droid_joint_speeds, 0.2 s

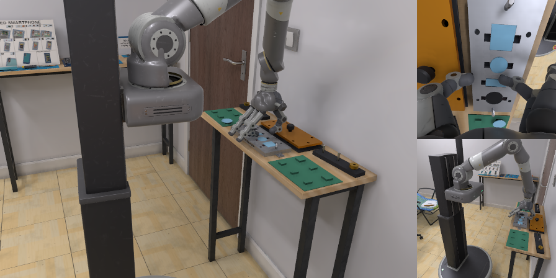R joints -5 54 28 107 -56 36 -130, 512 237 872, 0 0 -100, -100 -10 0, 48, tips 0 -37 158, 30 124 157, 0 34 161, -30 124 157. Torso joints 886. Base. Camera -132 -935 1427, 31 86 -40, 95 -32 3

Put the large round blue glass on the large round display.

[-0.02, -0.11, 0.08, 0.04, 0.05, 0.09, -0.01, 0.68, 0.000, 0.000, 0.000, 0.000, 0.000, 0.000, 0.000, 0.000, 0.000, 0.000, 0.000, 0.000, 0.000, 0.000, 0.000, 0.00]
